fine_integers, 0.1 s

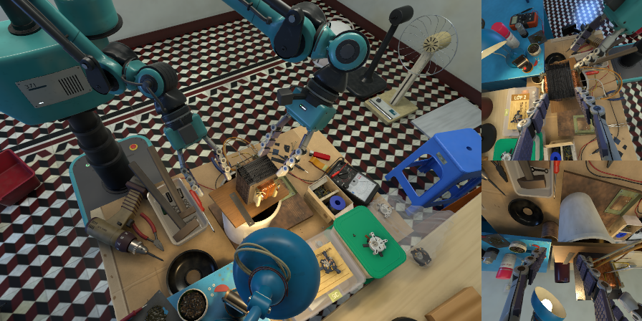R 657 259 269, 66 12 -74, 0 99 16, 64. L 715 390 341, 6 -52 -85, -100 -6 -4, 54. Camera 953 128 828, -46 33 -82, 52 85 5
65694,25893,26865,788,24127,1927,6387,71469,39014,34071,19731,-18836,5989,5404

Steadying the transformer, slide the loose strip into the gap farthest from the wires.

69894,25189,26168,1175,23929,2946,6383,71522,38934,33776,19757,-18842,5967,5099
